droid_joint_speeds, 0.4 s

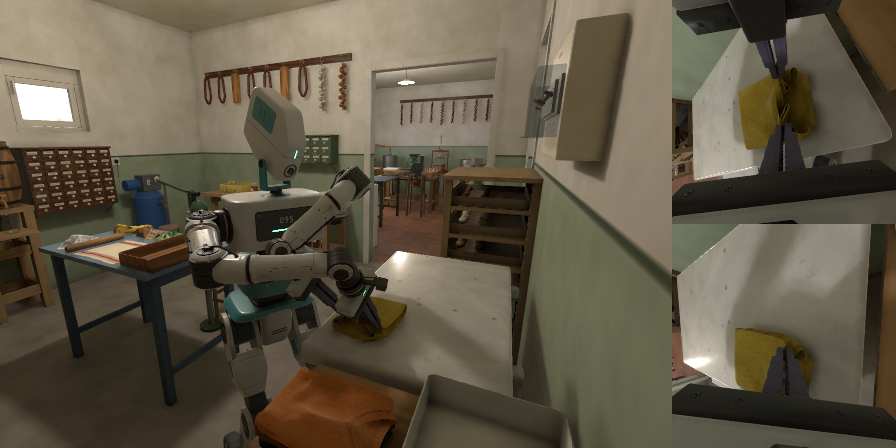R joints 86 11 -85 71 -69 70 35, 481 106 905, -17 54 -82, 29 -77 -57, 5. L joints 120 -13 -119 97 -69 96 109, 367 64 909, 19 63 -75, 30 -77 -57, 4. Torso joints 304. Base. Camera 1124 -415 1388, -82 51 -24, 53 85 -1

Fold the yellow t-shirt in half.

[-0.08, 0.03, 0.02, 0.00, 0.01, -0.05, -0.07, 0.95, -0.07, -0.06, -0.06, -0.07, -0.02, 0.00, -0.01, 0.95, 0.000, 0.000, 0.000, 0.000]
